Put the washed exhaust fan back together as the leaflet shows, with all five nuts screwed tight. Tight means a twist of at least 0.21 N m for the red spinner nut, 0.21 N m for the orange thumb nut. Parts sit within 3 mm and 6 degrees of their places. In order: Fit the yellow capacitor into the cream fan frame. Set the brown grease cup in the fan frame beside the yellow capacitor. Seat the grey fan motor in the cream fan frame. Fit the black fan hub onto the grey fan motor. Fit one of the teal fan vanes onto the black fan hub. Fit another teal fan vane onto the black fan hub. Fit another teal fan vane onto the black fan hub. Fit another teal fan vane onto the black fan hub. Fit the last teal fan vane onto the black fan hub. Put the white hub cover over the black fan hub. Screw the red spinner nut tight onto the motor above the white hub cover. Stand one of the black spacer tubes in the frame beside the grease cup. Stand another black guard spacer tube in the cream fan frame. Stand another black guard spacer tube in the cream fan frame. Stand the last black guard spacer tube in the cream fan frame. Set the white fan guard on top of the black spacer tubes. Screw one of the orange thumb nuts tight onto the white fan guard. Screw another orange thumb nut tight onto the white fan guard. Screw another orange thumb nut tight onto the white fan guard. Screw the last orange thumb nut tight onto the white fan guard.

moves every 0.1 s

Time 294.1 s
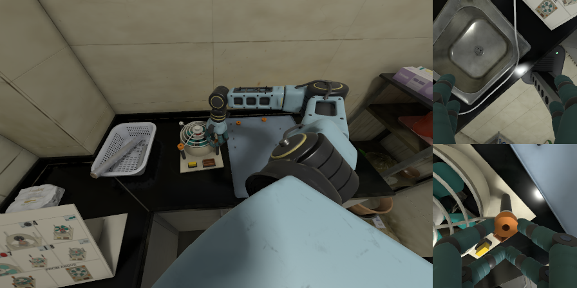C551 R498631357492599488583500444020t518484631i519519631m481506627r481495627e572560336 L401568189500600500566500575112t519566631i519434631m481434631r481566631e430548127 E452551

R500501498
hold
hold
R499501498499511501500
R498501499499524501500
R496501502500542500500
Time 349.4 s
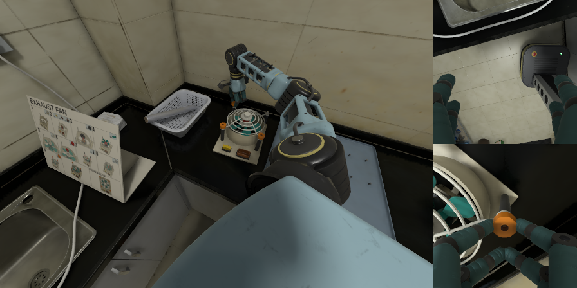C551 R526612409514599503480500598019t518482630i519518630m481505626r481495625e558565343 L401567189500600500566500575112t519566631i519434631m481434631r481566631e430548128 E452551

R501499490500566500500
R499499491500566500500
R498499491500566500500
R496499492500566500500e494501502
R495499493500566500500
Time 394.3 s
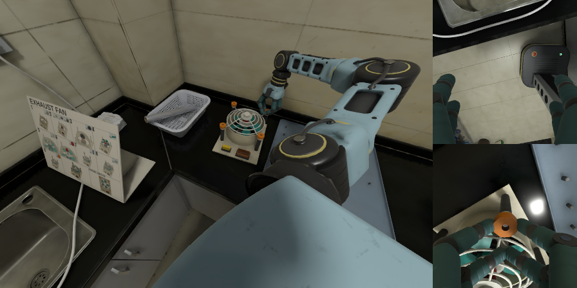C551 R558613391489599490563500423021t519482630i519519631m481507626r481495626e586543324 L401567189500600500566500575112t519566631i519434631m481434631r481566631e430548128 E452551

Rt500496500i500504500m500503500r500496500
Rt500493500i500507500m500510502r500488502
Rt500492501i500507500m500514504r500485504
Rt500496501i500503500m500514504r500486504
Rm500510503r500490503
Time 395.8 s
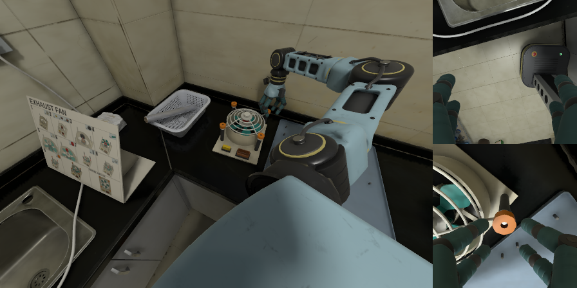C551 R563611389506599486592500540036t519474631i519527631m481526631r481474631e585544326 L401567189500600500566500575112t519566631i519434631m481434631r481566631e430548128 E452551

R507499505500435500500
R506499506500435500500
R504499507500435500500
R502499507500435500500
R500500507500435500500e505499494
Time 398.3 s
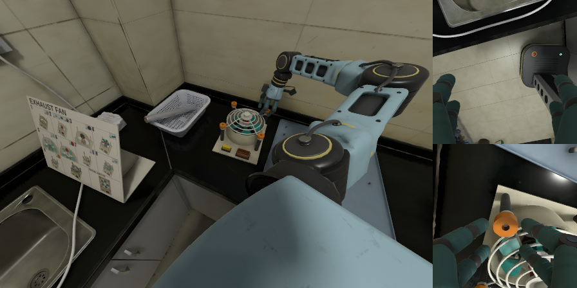C551 R557612394485599501493499400036t519474631i519527631m481526631r481474631e588544322 L401567189500600500566500575112t519566631i519434631m481434631r481566631e430548128 E452551

R500499499
Rt500512500i500488500m500489500r500512500
Rm500488500
Rt500503499i500496499m500496499r500504499
Rt500509496i500485494m500486495r500514495
Rt500518491i500472486m500475487r500525487
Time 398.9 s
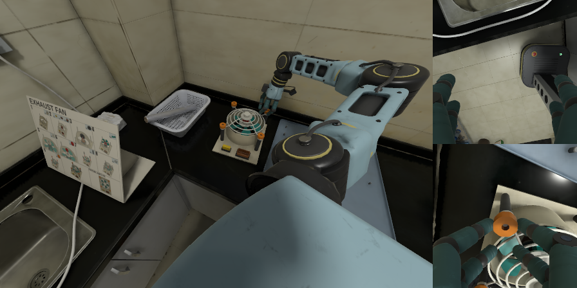C551 R557612394485599501493499400022t519481631i519520631m481516630r481484630e588544322 L401567189500600500566500575112t519566631i519434631m481434631r481566631e430548128 E452551

Rt500523489i500464480m500469482r500531482
R500499500501506500500m500479486r500521486
R500499500501517500500t500523489i500463479m500479487r500521487e503501497
R501499502500532500500
R502499505500547500500t500524489
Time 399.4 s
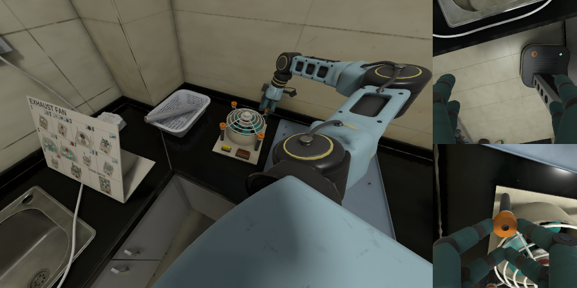C551 R557613394485599504475500403019t519483630i519518630m481505626r481495626e589544321 L401567189500600500566500575112t519566631i519434631m481434631r481566631e430548128 E452551

R504499507500558500500
R505498507500563500500
R507498506500565500500
R508499504500565500500
R509499503500565500500
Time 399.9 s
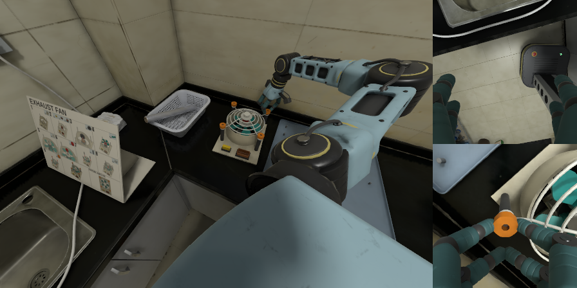C551 R559613397493599513412500453019t519483630i519518631m481505626r481495626e589542320 L401567189500600500566500575112t519566631i519434631m481434631r481566631e430548128 E452551

R509499501500565500500
R509499499500566500500e498501503
R509499497500566500500e497503505
R508499496500566500500
R507499494500565500500
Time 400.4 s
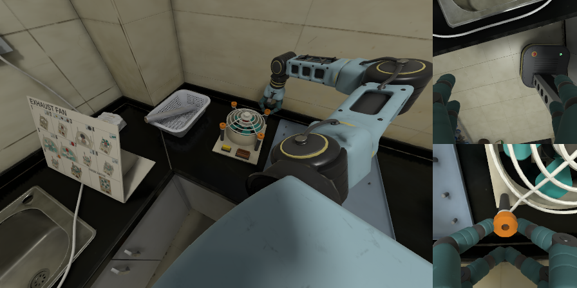C551 R564613397508599512417500556019t519483630i519518631m481505626r481495626e588541321 L401567189500600500566500575112t519566631i519434631m481434631r481566631e430548128 E452551

R506499493500565500500
R505499492500565500500
R503499491500566500500
R502499490500566500500
R500499491499566500500
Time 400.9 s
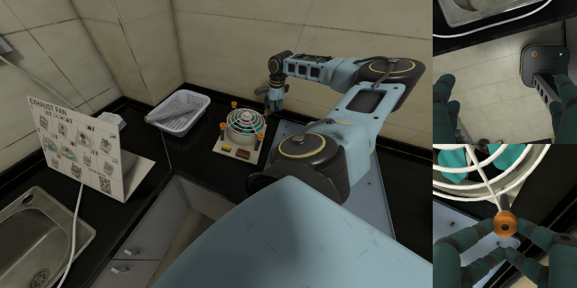C551 R566613393515599500501499600019t519483630i519518630m481505626r481495626e587542324 L401567189500600500566500575112t519566631i519434631m481434631r481566631e430548128 E452551

R498499491499566500500
R496499492499566500500
R495499492500565500500
R493499493500565500500
R492499495500566500500
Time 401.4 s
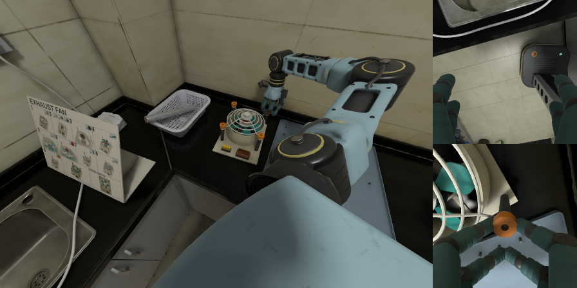C551 R564613390509599488579500562019t519483630i519518630m481505626r481495626e585543326 L401567189500600500566500575112t519566631i519434631m481434631r481566631e430548128 E452551

R492499497500566500500e501504500
R491499498500566500500
R491499501500565501500
R491499503500565501500
R492499504500559500500
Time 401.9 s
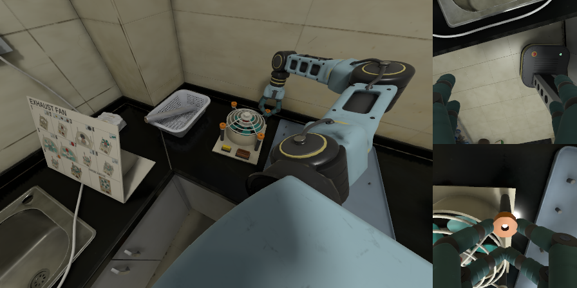C551 R559613389494599487591500458019t519483630i519518631m481505626r481495626e586544325 L401567189500600500566500575112t519566631i519434631m481434631r481566631e430548128 E452551

R495499504500549500500
R497499503500534500500
hold
R500499500500507500500
hold
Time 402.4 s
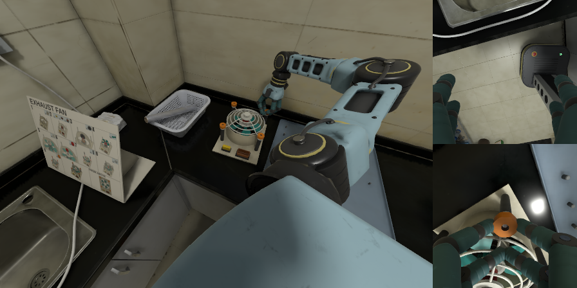C551 R558613391488599491561500421019t519483630i519518631m481505626r481495626e586543324 L401567189500600500566500575112t519566631i519434631m481434631r481566631e430548128 E452551

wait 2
Rt500512495i500480491m500489494r500511494
Rt500501500i500501500m500501500r500501500
Rt500498500i500502500m500502500r500498500
Rt500496500i500504500m500504500r500496500
Rt500492500i500507500m500511502r500488502
Rt500492500i500507500m500514503r500485503
Rt500496500i500504500m500514503r500486503
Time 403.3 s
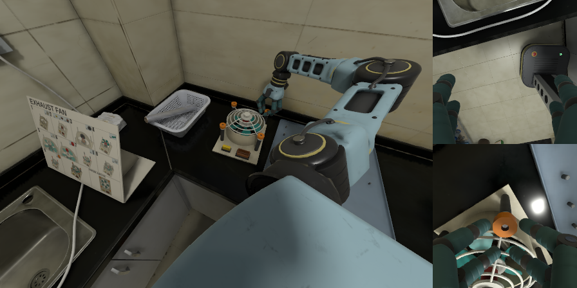C551 R558613391488599491561500421035t519474630i519526631m481515628r481484628e586543324 L401567189500600500566500575112t519566631i519434631m481434631r481566631e430548128 E452551

Ri500501500m500510503r500490503
R501498499500494500500t500500501m500506502
R502497498500483500500m500504501
R503496496500468500500r500498500
R505495495500453500500
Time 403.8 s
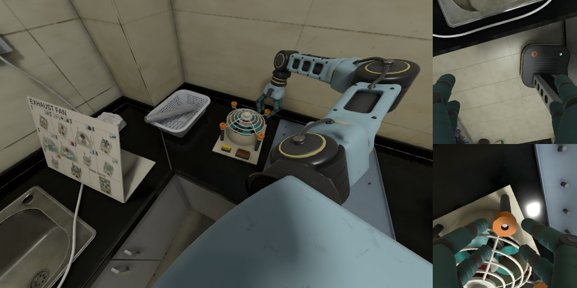C551 R559612390490599489574500433038t519473631i519527631m481526631r481475631e586543324 L401567189500600500566500575112t519566631i519434631m481434631r481566631e430548128 E452551

R507496496500442500500r500499500
R508497497500437500500
R509499498500436500500
R509499499500435500500
R508500501500435500500
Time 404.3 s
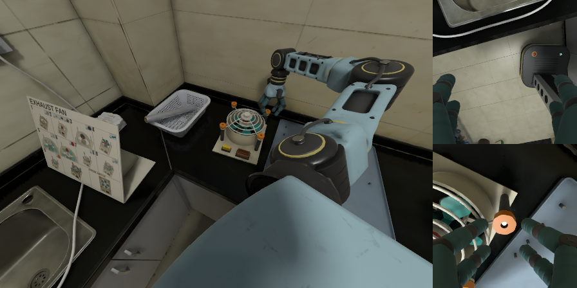C551 R562611389501599485600500509038t519473631i519527631m481526631r481474631e585544326 L401567189500600500566500575112t519566631i519434631m481434631r481566631e430548128 E452551

R508499503500435500500
R507499505500435500500
R506499506500435500500e503500497
R504499507500435500500e503500497
R503499507500435500500e505499494
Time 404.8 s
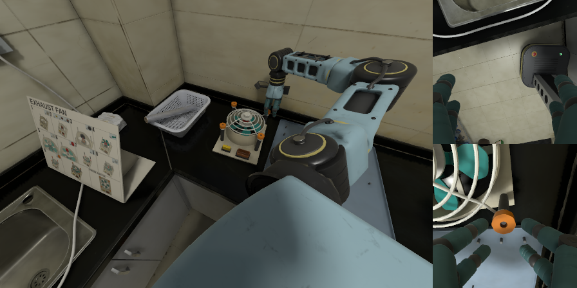C551 R565611392514599494538500592038t519473631i519527631m481526631r481474631e586543325 L401567189500600500566500575112t519566631i519434631m481434631r481566631e430548128 E452551

R501499507500435500500
R499499507500435500500
R498500508501435500500
R496500507501435500500
R495499506500435500500
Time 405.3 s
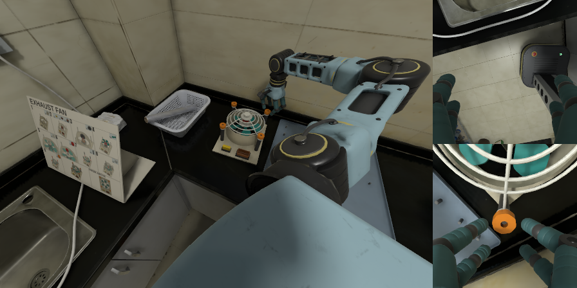C551 R565611395513599507452500588038t519473631i519527631m481526631r481474631e588542322 L401567189500600500566500575112t519566631i519434631m481434631r481566631e430548128 E452551

R494499504500436500500
R493499503500435500500
R492499502501435500500
R491500501501435500500
R491502499500435500500
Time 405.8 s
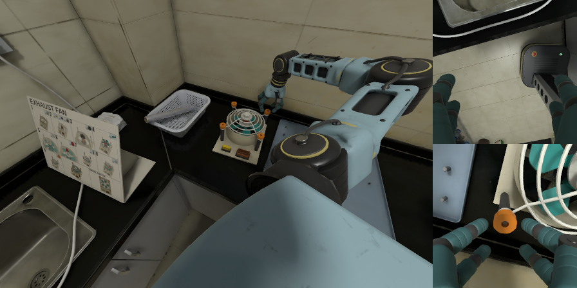C551 R561611397500599515400500499038t519473631i519527631m481526631r481474631e590541320 L401567189500600500566500575112t519566631i519434631m481434631r481566631e430548128 E452551

R492503498500441500500
R494503497500451500500
R496503497501467500500
R498501498501482500500
hold
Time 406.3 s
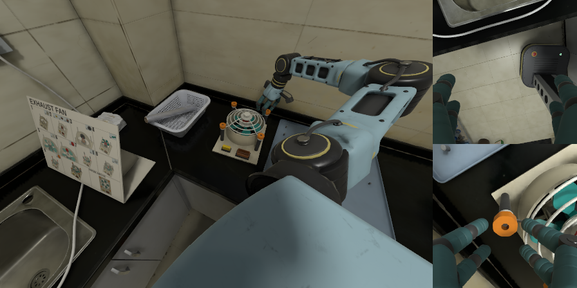C551 R559613397490599512422500437038t519473631i519527631m481526631r481474631e590542320 L401567189500600500566500575112t519566631i519434631m481434631r481566631e430548128 E452551

hold
hold
R501500499
Rt500513499i500488500m500489500r500512500
hold
Rt500505500i500495500m500495500r500505500
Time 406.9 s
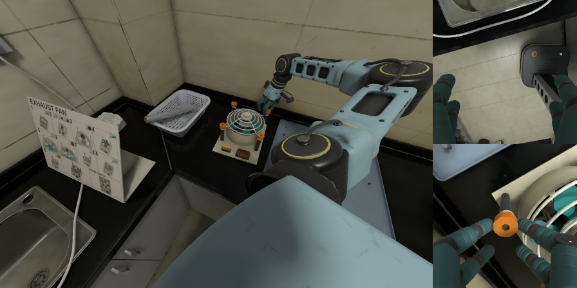C551 R559613397490599512423500436026t519480631i519522631m481522631r481479631e590542320 L401567189500600500566500575112t519566631i519434631m481434631r481566631e430548128 E452551

Rt500505498i500489496m500491497r500509497
Rt500515493i500475488m500479490r500521489
Rt500523488i500464480m500468482r500532481
R500499500500506500500m500476485r500524485
R500499500500517500500t500524488i500463479m500479487r500521487e500502501
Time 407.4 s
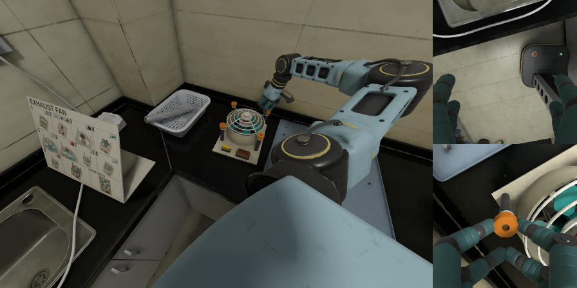C551 R559613397490599512422500437019t519483630i519519631m481505626r481495625e590542320 L401567189500600500566500575112t519566631i519434631m481434631r481566631e430548127 E452551

R502499501500532500500t500524489
R505499502500547500500
R508498502500558500500
R509498501500564500500
R510499500500566500500
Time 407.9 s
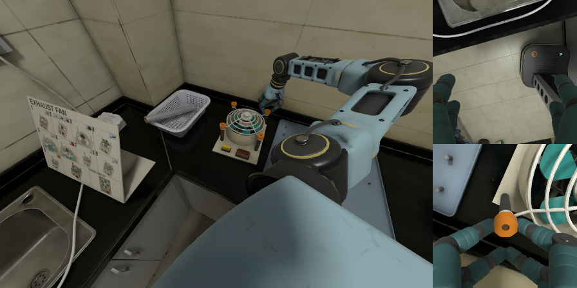C551 R562613398500599515400500501019t519483630i519519631m481506626r481495626e589541320 L401567189500600500566500575112t519566631i519434631m481434631r481566631e430548128 E452551

R509499498500566500500
R509498496500566500500
R508499495500566500500e496505506
R507499493500566500500
R505499492500565500500t500523489i500465480m500480488r500520488
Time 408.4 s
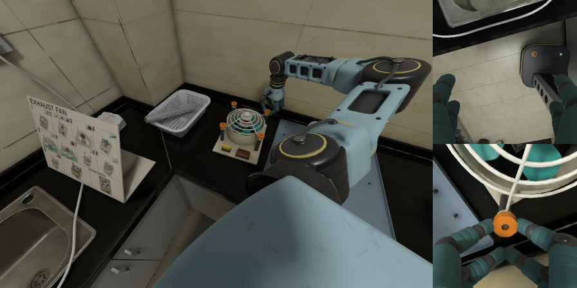C551 R565613396511599509439500579019t519483630i519518631m481506626r481495626e588542323 L401567189500600500566500575112t519566631i519434631m481434631r481566631e430548128 E452551

R504499491500565500500
R502499491500566500500
R500499491500566500500
R499499491500566500500
R497499491500566500500i500466481m500480488r500519488
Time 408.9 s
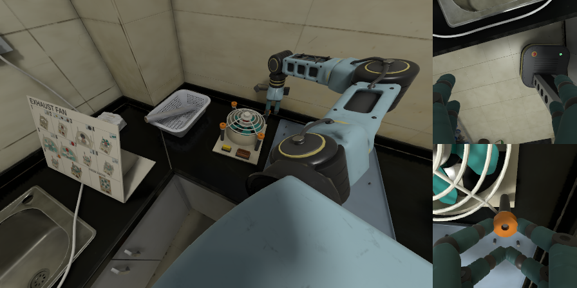C551 R566613391513599494542500591019t519483630i519518631m481506626r481496626e586543325 L401567189500600500566500575112t519566631i519434631m481434631r481566631e430548128 E452551

R494498492500566500500
R494498494500559500500
R496498496500546500500
R497498498500535500500t500522490i500466482m500481489r500518489
R498498498500529500500
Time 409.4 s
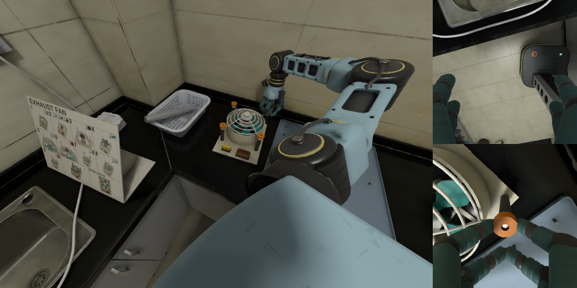C551 R563613389505599486594500533019t518483630i519518631m481506626r481496626e585543326 L401567189500600500566500575112t519566631i519434631m481434631r481566631e430548127 E452551

R498499498500527500500
R498499499500526500500i500467482
R498499499500524500500t501522490m500482489r500517489
R499499499500520500500i500468483
R499499499500514501500
